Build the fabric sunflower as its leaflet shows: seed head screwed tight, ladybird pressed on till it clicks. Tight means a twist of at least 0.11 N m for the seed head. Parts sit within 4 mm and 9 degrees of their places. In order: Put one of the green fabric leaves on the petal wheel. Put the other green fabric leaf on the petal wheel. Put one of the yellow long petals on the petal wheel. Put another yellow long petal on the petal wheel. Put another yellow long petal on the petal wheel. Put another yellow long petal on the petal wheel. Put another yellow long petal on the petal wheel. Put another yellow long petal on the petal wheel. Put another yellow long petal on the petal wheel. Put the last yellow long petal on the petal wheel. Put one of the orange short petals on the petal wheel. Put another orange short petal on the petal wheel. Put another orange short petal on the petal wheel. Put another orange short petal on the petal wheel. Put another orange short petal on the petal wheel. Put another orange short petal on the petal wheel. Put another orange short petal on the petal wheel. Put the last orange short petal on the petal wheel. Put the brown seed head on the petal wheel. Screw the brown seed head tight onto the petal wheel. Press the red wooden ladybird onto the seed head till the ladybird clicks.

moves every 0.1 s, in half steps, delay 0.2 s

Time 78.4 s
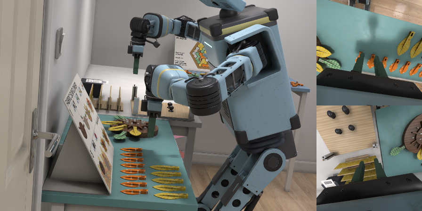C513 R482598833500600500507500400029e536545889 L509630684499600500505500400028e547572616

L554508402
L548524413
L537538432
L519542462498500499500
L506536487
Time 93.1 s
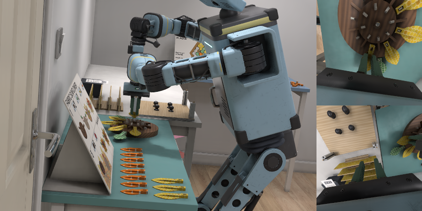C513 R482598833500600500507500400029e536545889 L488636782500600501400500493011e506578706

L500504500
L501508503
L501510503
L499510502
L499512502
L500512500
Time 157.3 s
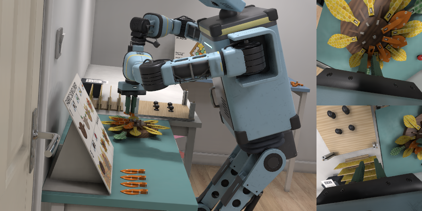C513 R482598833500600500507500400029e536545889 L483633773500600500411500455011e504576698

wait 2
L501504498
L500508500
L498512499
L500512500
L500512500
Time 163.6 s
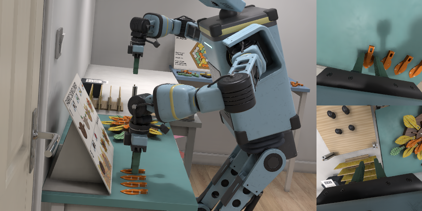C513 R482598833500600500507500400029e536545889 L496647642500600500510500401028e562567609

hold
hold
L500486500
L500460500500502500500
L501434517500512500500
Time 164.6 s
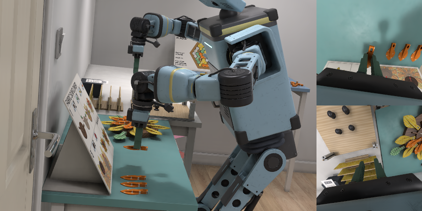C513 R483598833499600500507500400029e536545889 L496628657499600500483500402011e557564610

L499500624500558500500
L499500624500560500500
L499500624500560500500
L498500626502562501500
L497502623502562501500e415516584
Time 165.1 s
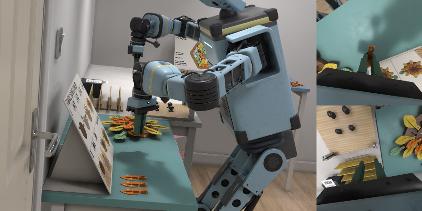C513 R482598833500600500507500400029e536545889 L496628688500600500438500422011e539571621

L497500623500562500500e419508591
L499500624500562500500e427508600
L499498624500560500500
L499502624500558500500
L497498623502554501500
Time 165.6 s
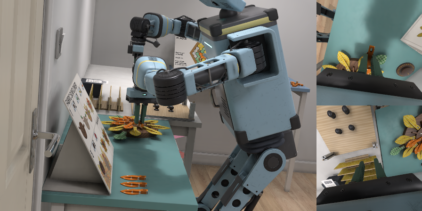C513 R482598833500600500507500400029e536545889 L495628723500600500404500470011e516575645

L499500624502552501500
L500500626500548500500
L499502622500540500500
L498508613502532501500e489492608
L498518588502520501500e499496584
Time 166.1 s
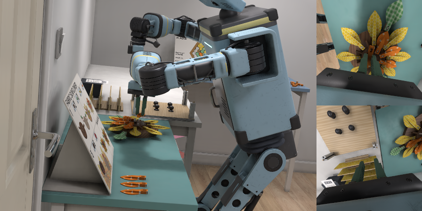C513 R482598833500600500507500400029e536545889 L495628760501600499403501523011e503575684

L497526552
L498524525
hold
hold
hold
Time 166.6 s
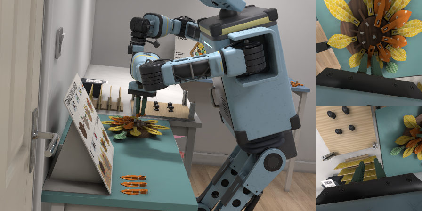C513 R482598833500600500507500400029e536545889 L494633774501600500405500532011e504576697

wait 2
L500504500
L500508500
L502512501
L502512501500498500500
L500512500
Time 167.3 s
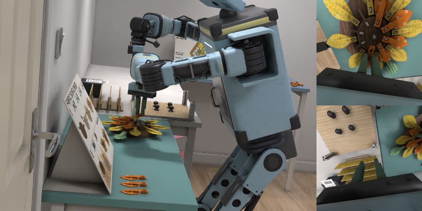C513 R482598833500600500507500400029e536545889 L494634774500600500405500531011e504577697

L499510502
L500510500
L500512500
L500512500
hold
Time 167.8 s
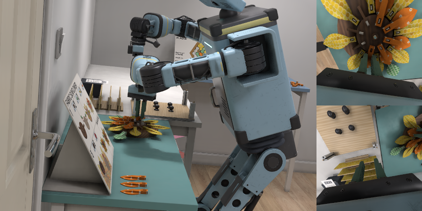C513 R482598833500600500507500400029e536545889 L494637774500600500405500531011e504579697

hold
L500500500
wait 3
L500500500500500500517
hold
hold
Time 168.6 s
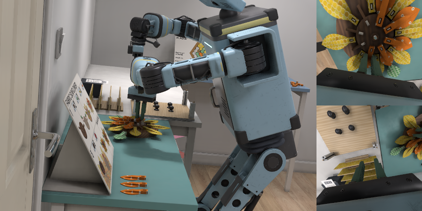C513 R482598833500600500507500400029e536545889 L494638774500600500405500531011e505579697

hold
L499492496
L499474483
L501464458500492500500
L501468420500480500500
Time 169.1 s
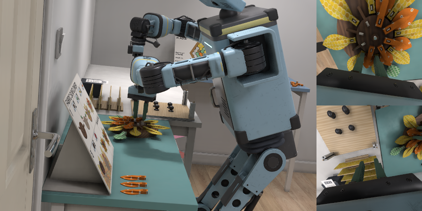C513 R482598833500600500507500400029e536545889 L494636773500600500405500531028e504578696

L501480391500468500500
L502490379500460500500
L503498377500456500500e522500383
L502502379498454499500
L502502380498450499500
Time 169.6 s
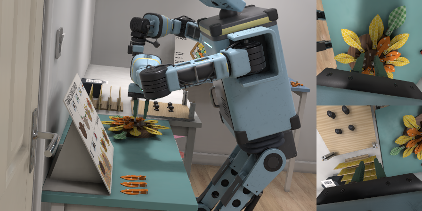C513 R482598833500600500507500400029e536545889 L495630745500600501400500500028e506577667

L502500380500448500500
L502500379501446498500
L502502379501444498500
L502502380498444499500e571482408
L504500381498444499500e575476415
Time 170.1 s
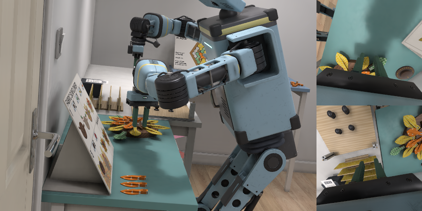C513 R482598833499600500507500400029e536545889 L496631715500600501410500457028e518577643

L503500383500444500500e580476423
L502500380500444500500e582476430
L502500380500446500500e583474439
L502500380501446498500e580470449
L502498380500448500500
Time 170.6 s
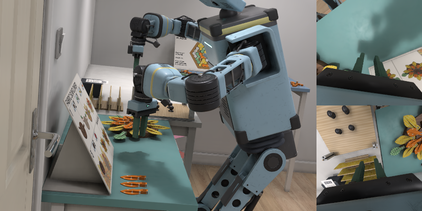C513 R482598833500600500507500400029e536545889 L496631682500600500445500416028e539571620

L502500380500452500500
L502500380500454500500
L502502380500456500500
L501508384500464500500
L501524397500472500500
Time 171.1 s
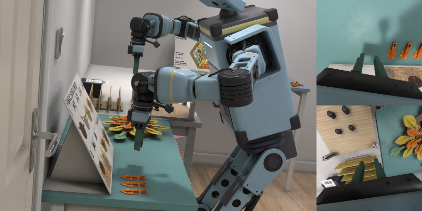C513 R482598833500600500507500400029e536545889 L497631645500600500494500400028e564562608

L501536422500480500500
L501542458
L501534485
L501518498
hold
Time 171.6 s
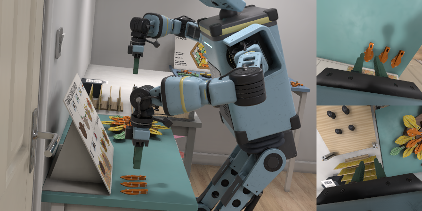C513 R482598833500600500507500400029e536545889 L497640628500600501509501400028e569561607

hold
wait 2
L499518502500502500500
L499534504500504500500
L499534502
L498524499
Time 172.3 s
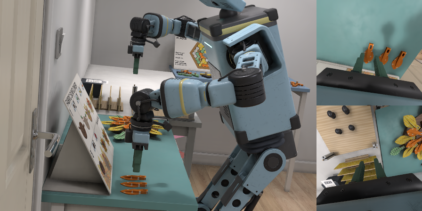C513 R482598833499600500507500400029e536545889 L497641628500600501508501400028e568562607

L500512500
hold
L500500500
hold
L500500500500500500478
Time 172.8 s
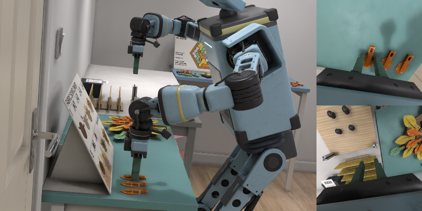C513 R482598833500600500507500400029e536545889 L497647628500600500507500400028e567564608

hold
hold
hold
L500496500
L500474500500502500500
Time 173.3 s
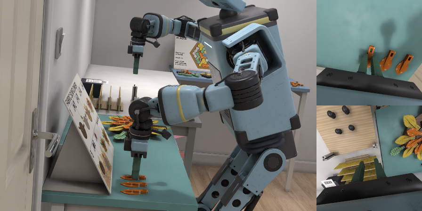C513 R482598833500600500507500400029e536545889 L497647628500600500507500400011e567564608

L501446504500508500500
L501424528498524499500
L503416556498542499500e497476497
L505440586500554500500
L506470609500560500500
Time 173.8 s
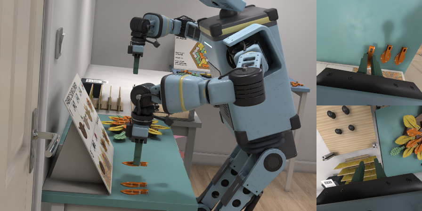C513 R482598833500600500507500400029e536545889 L497632634500600500489500401011e568560607

L504492620499564497500
L503498619501568498500
L503500617500572500500
L505500618500574500500
L505502618500574500500e423528542
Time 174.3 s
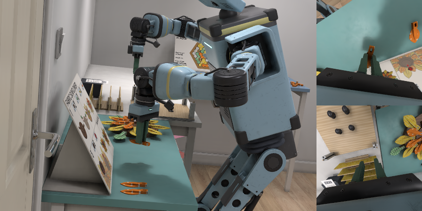C513 R482598833500600500507500400029e536545889 L498628663500600500438500422011e557564610

L506502616500574500500e418520551
L504500613500576500500
L504502613500576500500
L504500615500574500500
L504500615500574500500
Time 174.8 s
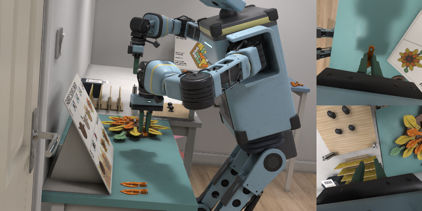C513 R482598833500600500507500400029e536545889 L500628698500600500400500490011e531572627

L506500616500574500500
L505500618502572501500
L504500620502568501500
L504500620500566500500e444494612
L506500622500562500500
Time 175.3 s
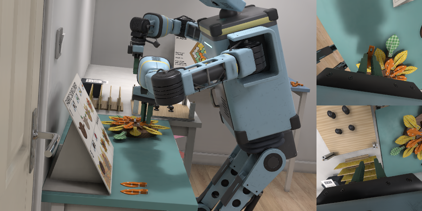C513 R482598833500600500507500400029e536545889 L501628727500600500414500551011e515576647

L506500622502556501500
L504504613502546501500
L504512601500534500500
L502522570502516501500
L500528538502504501500
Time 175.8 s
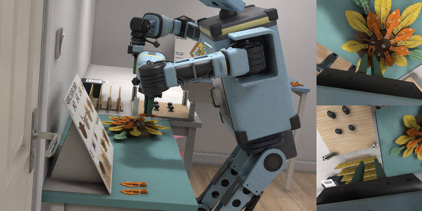C513 R482598833500600500507500400029e536545889 L502629762501600499453501588011e503575684

L500520513
hold
L500500500
hold
hold
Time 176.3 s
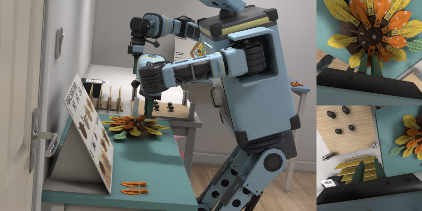C513 R482598833500600500507500400029e536545889 L503633767500600500455500589011e503577689

L500502500
L500506500
L502510501
L502512501
L502512501
L500512500
L500512500
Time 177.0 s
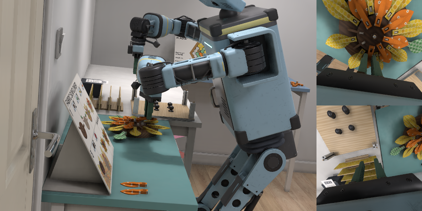C513 R482598833500600500507500400029e536545889 L503635767500600500455500589011e504578689

L500510500
L500510500
L500510500
hold
hold
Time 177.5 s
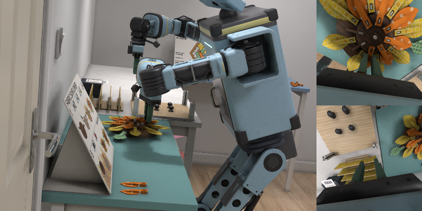C513 R482598833500600500507500400029e536545889 L503638767500600500455500589011e504580689

L500500500
hold
hold
hold
L500500500500500500517
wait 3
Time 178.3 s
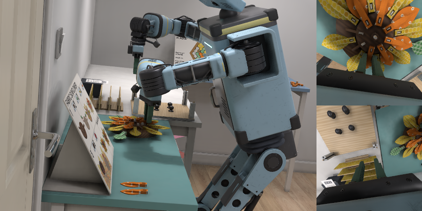C513 R482598833500600500507500400029e536545889 L503638767500600500455500589023e504580689

L499496497
L499480485500498500500
L499464466500494500500
L497466427500476500500
L496478391500458500500
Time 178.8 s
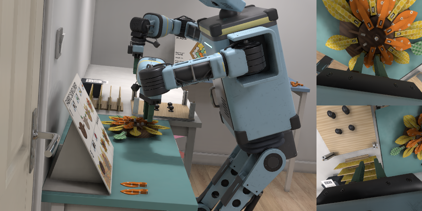C513 R482598833500600500507500400029e536545889 L503635765500600500454500589028e504579688

L496490374500446500500
L497496370500440500500
L498500373499436497500
L497500375499432497500
L497502377498430499500e564488391
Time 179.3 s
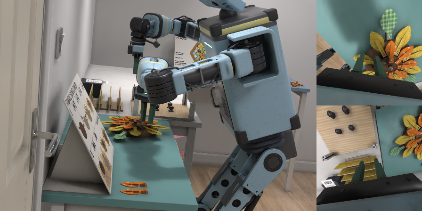C513 R482598833500600500507500400029e536545889 L502631731500600501416499554028e512578653

L495502376500428500500
L496500379500426500500
L496500379500424500500
L496500379500424500500
L496500379501424498500
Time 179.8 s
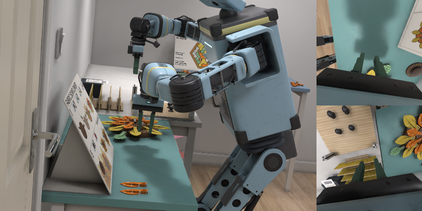C513 R482598833500600500507500400029e536545889 L501631697499600501401500487028e533574626

L496500380501424498500
L496500379498426499500
L497500377498428499500e577460460
L495498376500428500500e572458467
L495498376500430500500
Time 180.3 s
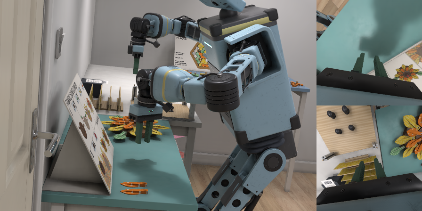C513 R482598833499600500507500400029e536545889 L500631663500600500434500425028e556566611

L495500376500434500500
L496502374500440500500
L496504374500446500500
L496516387499454502500
L498532405499466502500
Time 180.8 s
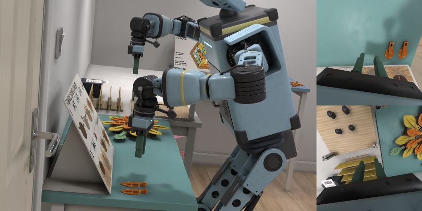C513 R482598833500600500507500400029e536545889 L499631632500600500485500401028e569559607

L499542441500482500500
L499542477
L497526497
hold
hold
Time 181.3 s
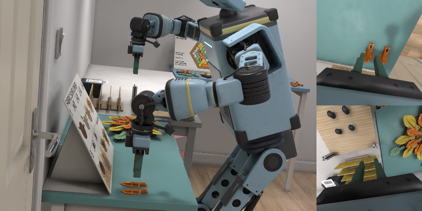C513 R482598833500600500507500400029e536545889 L498640614500600500506500400028e571560607

hold
hold
L499516502500504500500
L497532501500506500500
L499534502
L500524500
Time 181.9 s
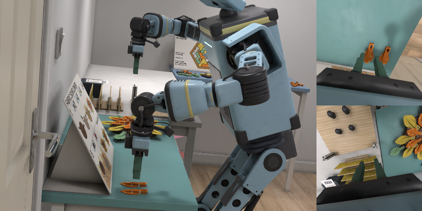C513 R482598833499600500507500400029e536545889 L498643614500600500504500400028e570561607

L500512500
hold
hold
L500500500500500500478
hold
hold
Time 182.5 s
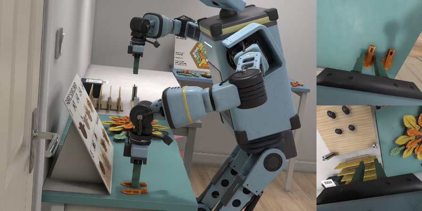C513 R482598833500600500507500400029e536545889 L498647614500600500503500400028e569563607

hold
L500496500
L500474500500502500500
L501446504500510500500
L501422528500530500500
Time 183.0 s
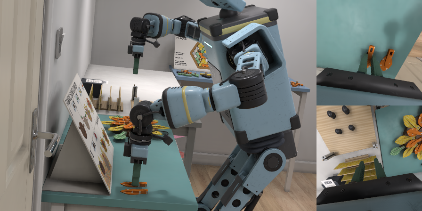C513 R482598833500600500507500400029e536545889 L498646614500600500503500400011e570562607

L504416556498552499500
L504440583498566499500
L505472605500572500500
L504492613500576500500e468510506
L505500611500578500500e456516511
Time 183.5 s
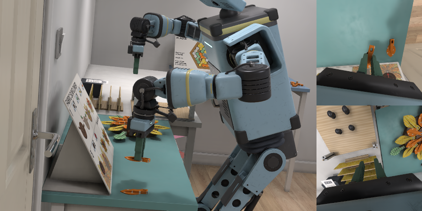C513 R482598833500600500507500400029e536545889 L499628629500600500461500408011e571559607

L504500609500580500500e451520513
L506502608501582498500e446524518
L503500604500584500500e440524522
L505502605500584500500
L504500602500584500500
